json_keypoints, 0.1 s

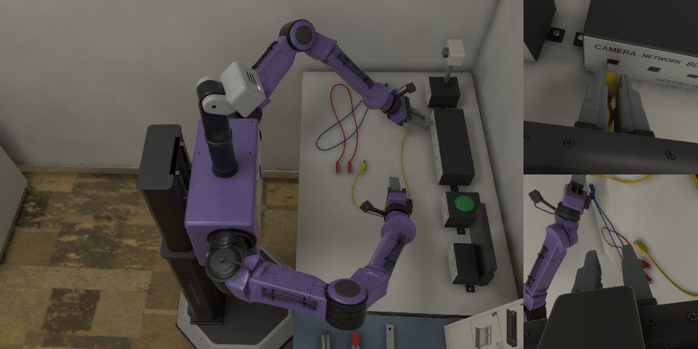R 522 105 874, 9 94 -34, -4 -34 -94, 26. L 657 414 805, 81 -2 -58, -3 -100 0, 14. Base. Camera 237 -763 2224, -7 56 -83, 100 4 -6
{"right": {"points": [511.8, -6.8, 915.3, 522.9, 113.3, 895.8, 521.2, 97.7, 852.7]}, "left": {"points": [559.8, 416.5, 874.8, 656.9, 397.0, 805.0, 657.9, 430.9, 805.1]}, "base": [0.0, 0.0, 0.000]}

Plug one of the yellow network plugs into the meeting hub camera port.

{"right": {"points": [511.9, -7.2, 915.0, 522.9, 112.9, 895.6, 521.3, 97.3, 852.4]}, "left": {"points": [566.4, 418.0, 875.0, 663.8, 404.6, 805.4, 664.5, 424.6, 805.4]}}
